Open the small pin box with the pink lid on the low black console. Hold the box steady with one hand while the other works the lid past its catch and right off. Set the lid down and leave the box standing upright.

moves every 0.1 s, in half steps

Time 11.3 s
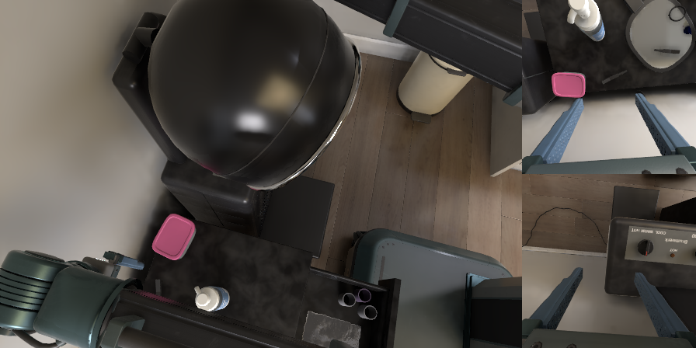C569 R491648392500600500472500404080e511585377 L439648252500600499472499404080e463585246

R502496498 L502496498
R516496493496506500500 L504496500502496498500
R539496485490512500500 L506496502508488492500
R561494476486520499500 L510494502512482486500
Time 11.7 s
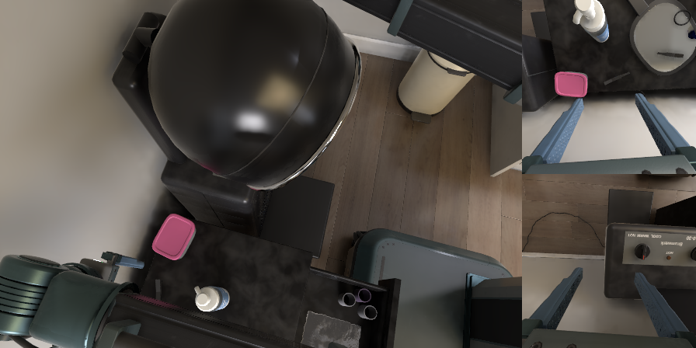C569 R496648390500600495467496406080e514585378 L440648252504600503477504403080e462585245

R579492469482528499500 L512492502515476483500
R587490467478530499500 L512490504517474483500
R589488465476530499500 L512486504517474481500
R587488461478532497500 L512484504517474481500
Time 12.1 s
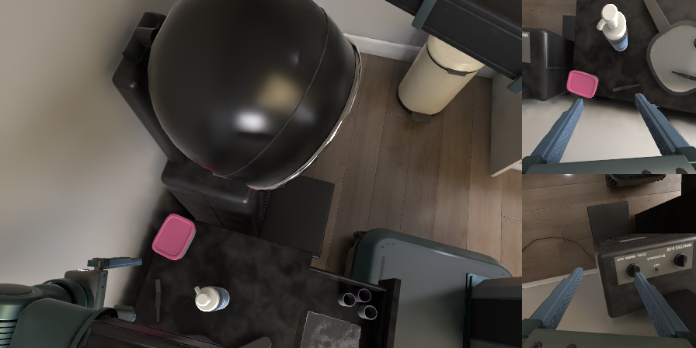C569 R513647383498598480447482417080e531585379 L443646254515597516497517401080e458585239

R584486459478532495500 L512482504517474481500
R582484455478530495500 L512478504517472479500
R578482451478530497500 L510476506517472479500
R572480445478530497500 L508474504517474479500
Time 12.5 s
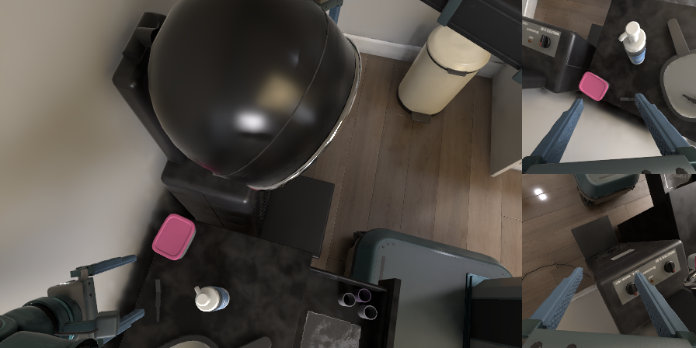C569 R530644374495594466430472435080e549585378 L444643255524592532520527406080e454585232

R568478438476530495500 L510472504515474479500
R560476434476530493500 L508472506515474479500
R555476430476530493500 L506468504515474479500
R547474426476530495500 L504466504515474479500
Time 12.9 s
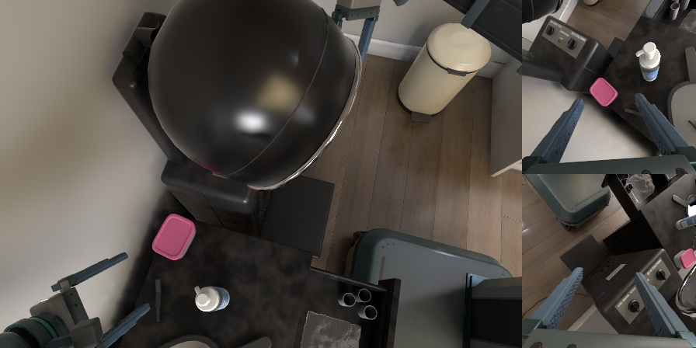C569 R542640360490587452416467457080e564585372 L446637256531583546541532415080e451585225

R539472421476528495500 L504466506515474477500
R533470415474528493500 L502464506513474476500
R525468413474528491500 L500462504513474476500
R519466411474526491500 L500460504513476474500
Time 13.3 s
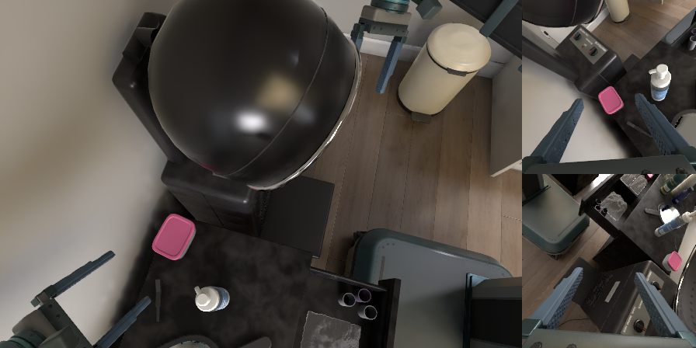C569 R548634342483578440408466482080e575585362 L446631257534572560562531428080e449585218

R513464408474524491500 L500458504513476474500
R507462408472524491500 L498460506513476476500
R501460406470524489500 L496458506513476476500
R495458406470522489500 L496456504513476474500
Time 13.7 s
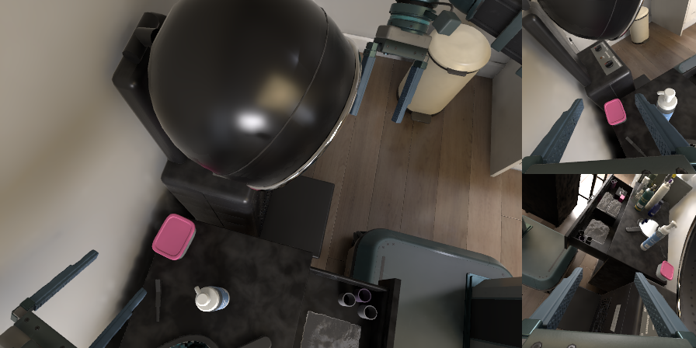C569 R549627323477567429404472504080e581585351 L445623259534560572578524443080e448585213

R489456410470520487500 L494458502513478474500
R485454411468518487500 L494458504513480474500
R483450411468516487500 L494458506511480474500
R479448413466514487500 L492458504511478474500
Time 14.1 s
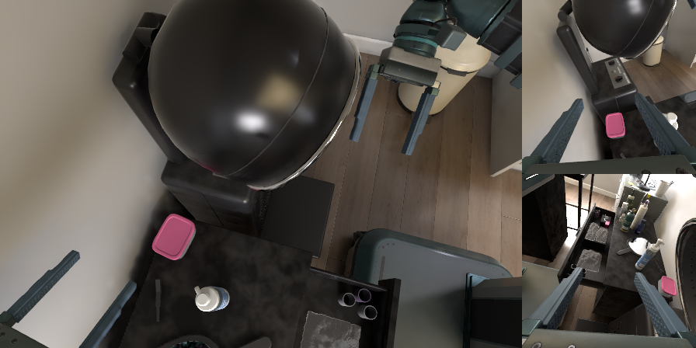C569 R546618304474553419403485521080e581585339 L443615260532547582590512458080e447585208

R477446419467514485500 L492456502513478474500
R477450429470512487500 L492460502511482476500
R478456443474508489500 L494466502509486480500
R485470463482504493500 L496478502506490488500
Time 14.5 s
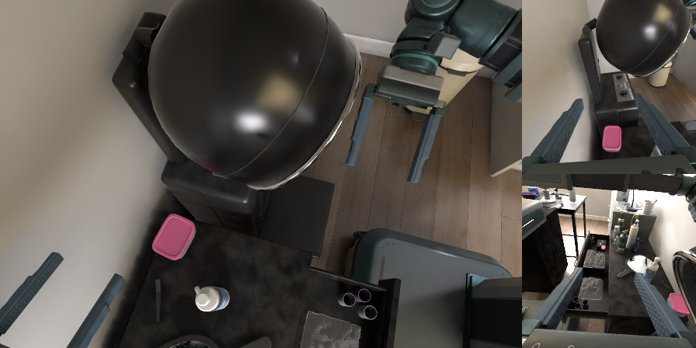C569 R541609291472538412404499530080e579585331 L441608260528536589595500469080e448585205

R495484486
L502494500
R502496500
hold
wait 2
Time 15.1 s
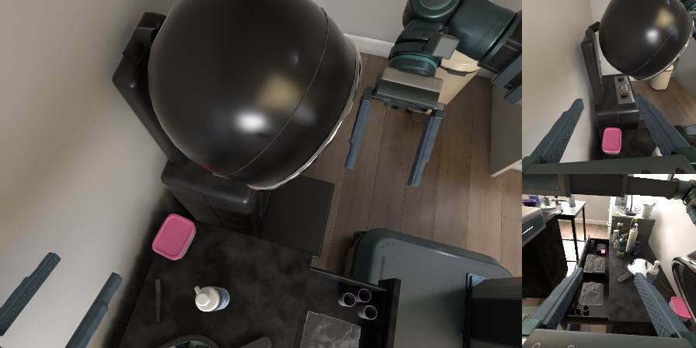C569 R541608290472537411405500530080e579585330 L441608260527536589596500471080e448585204

R502502500 L502500500
R502510500e500512500 L502508500e500512500
R502518500e500520500 L502516500e500520500
R502524500e500528500 L502524500e500528500
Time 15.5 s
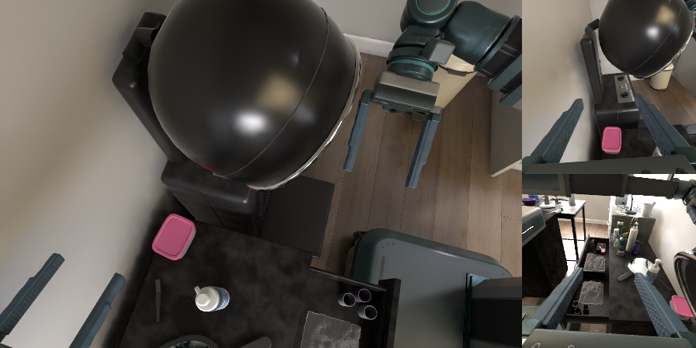C569 R541611290472537411405500530080e579587330 L441610260527535589596500471080e448587204

R502532500e500534500 L502532500e500534500
R502540500e500542500 L502540500e500542500
R502546500e500546498 L502546500e500546502
R502552500e500546498 L502552500e500546502
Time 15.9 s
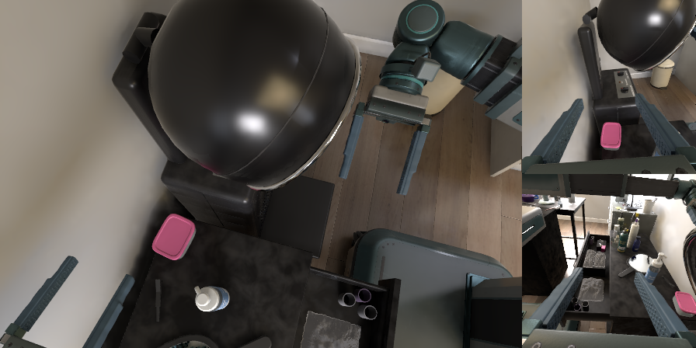C569 R541620290472537411405500530080e579595330 L441620260527536589596500471080e448595204

R502556500e500546496 L502554500e500546502
R502554500e500546498 L502552500e500546502
R502550500e500546498 L502548498e500546500
R502550500e500546498 L502550498e500546500
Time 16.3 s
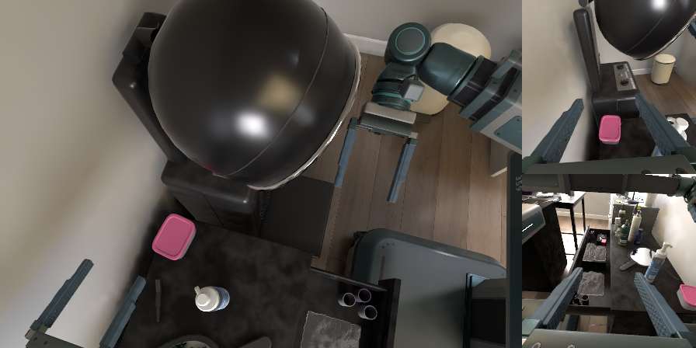C569 R541631290472538412405500530080e579606330 L441630260527537589596500471080e449606204

R502548500e500546498 L500548500e498546500
R500548498e500546498 L500548500e498546502
R500548498e500546498 L502546500e500546500
R502548500e500546498 L502548498e500546500
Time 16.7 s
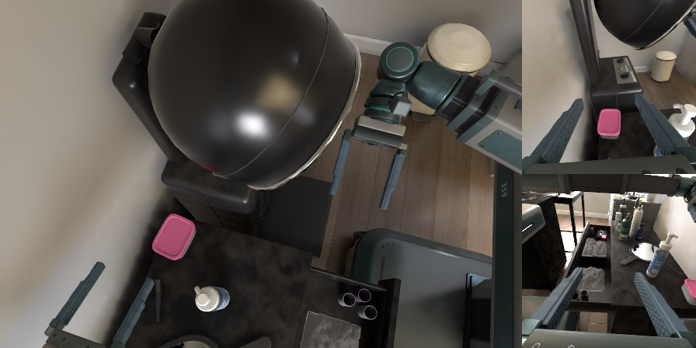C569 R541641290472538412405500530080e578616330 L441640260527537589596500471080e448616204

R502548500e502546500 L502548500e500546500
R502548500e502544500 L502548500e500544500
R502550500e502546498 L502548500e500546502
R502550500e502546498 L502548500e500546500
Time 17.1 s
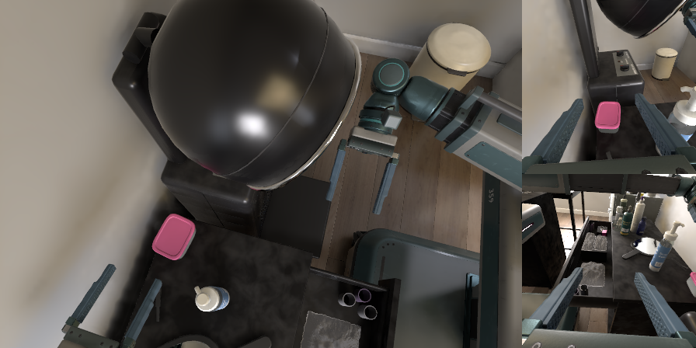C569 R541651290472539412405500530080e579625330 L441650260527537589596500471080e449625204

R502550500e500546498 L502548500e500546500
R502550500e500546498 L502548500e500546500
R502550500e500546498 L500550500e498546500
R502550500e500546498 L500548500e498546500
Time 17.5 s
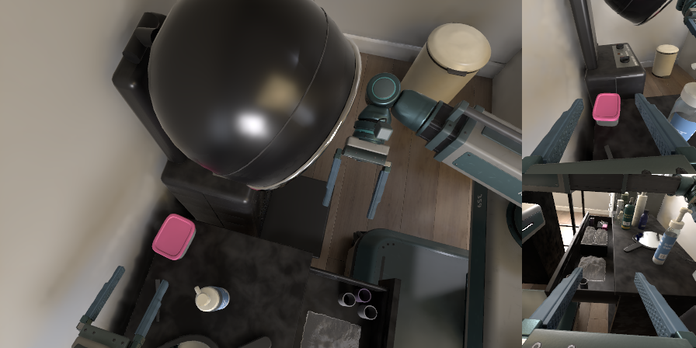C569 R541661290472539412405500530080e579635330 L441660260527537589596500471080e449635204

R502548500e500546498 L502548500e500546500
R502546500e500546500 L502546498e500546500
R500548500e500546498 L502548498e500546500
R500548500e500546498 L500546500e500546500
